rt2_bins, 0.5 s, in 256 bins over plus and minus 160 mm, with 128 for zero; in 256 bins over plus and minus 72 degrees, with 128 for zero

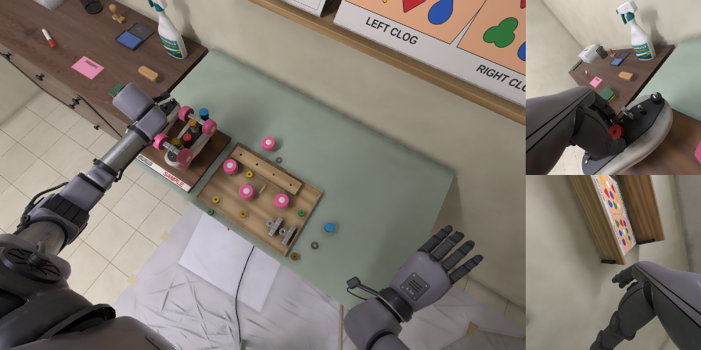R 444 -256 299, 75 -49 -44, 58 16 80, 96, tips 15 -12 123, 26 105 124, 5 106 125, -16 106 122, -40 102 103. L 419 615 138, 0 0 -100, -33 -94 0, 24, tips 15 -26 124, 22 -64 125, 5 -65 125, -11 -40 66, -27 -38 59. Base. Head 33 69. Camera 207 30 869, 30 20 -93, 54 -84 0

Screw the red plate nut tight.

0 128 128 128 128 128 128 0 128 128 128 128 128 128 128 128 128 128 128 128 128 128 128 128 127 128 129 128 61 200 128 130 128 128 129 128 128 132 128 128 128 128 128 128 128 128 128 128 128 128
